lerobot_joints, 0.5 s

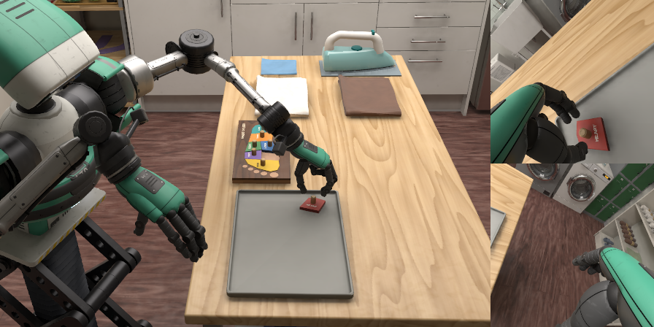R joints 105 60 -64 122 -102 97 -122, 458 -185 285, 0 0 -100, 100 0 0, 96, tips 15 -12 123, 21 106 124, 4 106 125, -13 107 122, -28 104 102. L joints 115 70 -118 106 59 -57 65, 557 344 56, 0 0 -100, -96 -29 0, 34, tips 15 -22 124, 24 -71 125, 6 -71 125, -10 -40 66, -21 -39 60. Torso joints 231. Base. Camera 871 -806 899, -34 77 -54, 92 38 -3
{"right_j1.pos": 105.3, "right_j2.pos": 59.9, "right_j3.pos": -64.1, "right_j4.pos": 121.8, "right_j5.pos": -102.4, "right_j6.pos": 97.3, "right_j7.pos": -122.2, "right_grip.pos": 100, "right_thumb_x.pos": 15.0, "right_thumb_y.pos": -12.0, "right_thumb_z.pos": 123.1, "right_index_x.pos": 21.1, "right_index_y.pos": 105.6, "right_index_z.pos": 124.2, "right_middle_x.pos": 4.0, "right_middle_y.pos": 106.3, "right_middle_z.pos": 125.3, "right_ring_x.pos": -12.5, "right_ring_y.pos": 106.7, "right_ring_z.pos": 121.6, "right_little_x.pos": -28.1, "right_little_y.pos": 104.4, "right_little_z.pos": 102.2, "left_j1.pos": 115.1, "left_j2.pos": 70.0, "left_j3.pos": -117.8, "left_j4.pos": 106.3, "left_j5.pos": 58.6, "left_j6.pos": -57.2, "left_j7.pos": 65.4, "left_grip.pos": 36, "left_thumb_x.pos": 15.1, "left_thumb_y.pos": -21.8, "left_thumb_z.pos": 124.1, "left_index_x.pos": 23.6, "left_index_y.pos": -71.2, "left_index_z.pos": 125.2, "left_middle_x.pos": 5.9, "left_middle_y.pos": -71.4, "left_middle_z.pos": 125.1, "left_ring_x.pos": -9.5, "left_ring_y.pos": -40.1, "left_ring_z.pos": 65.8, "left_little_x.pos": -21.1, "left_little_y.pos": -39.3, "left_little_z.pos": 59.8, "t1.pos": 231.5, "forward.pos": 0.0, "left.pos": 0.0, "turn_left.pos": 0.0}

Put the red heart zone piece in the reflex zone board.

{"right_j1.pos": 105.3, "right_j2.pos": 60.0, "right_j3.pos": -64.0, "right_j4.pos": 121.9, "right_j5.pos": -102.4, "right_j6.pos": 97.3, "right_j7.pos": -122.2, "right_grip.pos": 100, "right_thumb_x.pos": 14.9, "right_thumb_y.pos": -12.0, "right_thumb_z.pos": 123.1, "right_index_x.pos": 21.1, "right_index_y.pos": 105.6, "right_index_z.pos": 124.2, "right_middle_x.pos": 3.9, "right_middle_y.pos": 106.3, "right_middle_z.pos": 125.3, "right_ring_x.pos": -12.6, "right_ring_y.pos": 106.7, "right_ring_z.pos": 121.6, "right_little_x.pos": -28.2, "right_little_y.pos": 104.3, "right_little_z.pos": 102.2, "left_j1.pos": 112.1, "left_j2.pos": 69.1, "left_j3.pos": -118.3, "left_j4.pos": 105.2, "left_j5.pos": 55.8, "left_j6.pos": -54.7, "left_j7.pos": 67.6, "left_grip.pos": 20, "left_thumb_x.pos": 15.2, "left_thumb_y.pos": -27.9, "left_thumb_z.pos": 124.1, "left_index_x.pos": 23.6, "left_index_y.pos": -61.6, "left_index_z.pos": 125.3, "left_middle_x.pos": 5.9, "left_middle_y.pos": -61.7, "left_middle_z.pos": 125.1, "left_ring_x.pos": -9.6, "left_ring_y.pos": -40.0, "left_ring_z.pos": 65.7, "left_little_x.pos": -20.9, "left_little_y.pos": -39.3, "left_little_z.pos": 59.9, "t1.pos": 231.5, "forward.pos": 0.0, "left.pos": 0.1, "turn_left.pos": 0.0}
